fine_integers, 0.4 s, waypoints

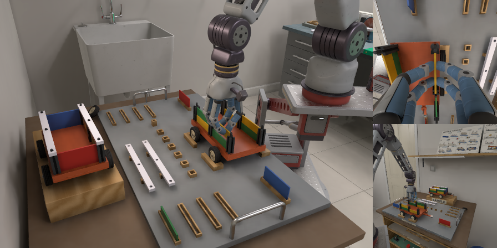R 590 -372 126, 0 0 -100, 49 -87 0, 0, tips 18 -6 146, 18 8 146, -18 8 146, -18 -6 146. Base. Camera 1342 -412 546, -87 -7 -48, -8 100 1
58971,-37194,12635,30361,8033,-66,0,1839,-577,14575,1842,782,14557,-1842,752,14553,-1842,-606,14568,0,0,0

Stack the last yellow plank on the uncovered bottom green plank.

58892,-37325,11585,30388,8066,241,0,1839,-677,14575,1842,913,14581,-1842,880,14579,-1842,-740,14585,-3,-3,1
